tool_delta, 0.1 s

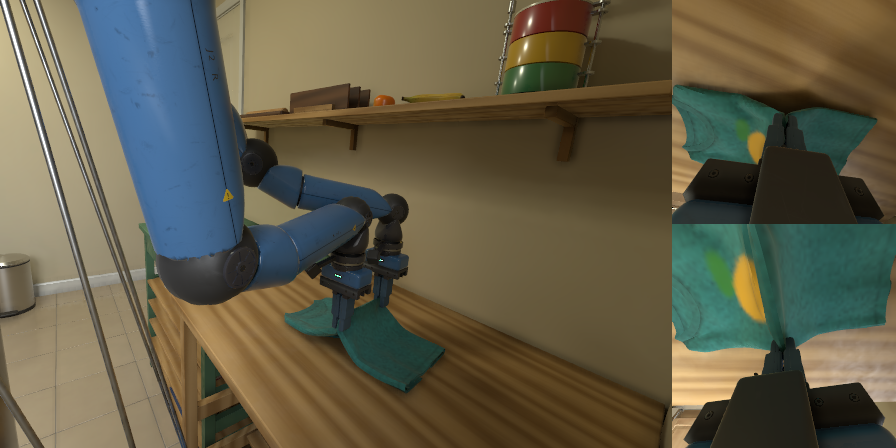R 38 329 589, 0 100 0, 77 0 -64, 7. L 138 329 708, 0 100 0, 77 0 -64, 7. Base. Camera 397, 2 21 98, 100 -8 0

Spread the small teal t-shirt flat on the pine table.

R501501481500500500499 L500500481500500500498 B500500500
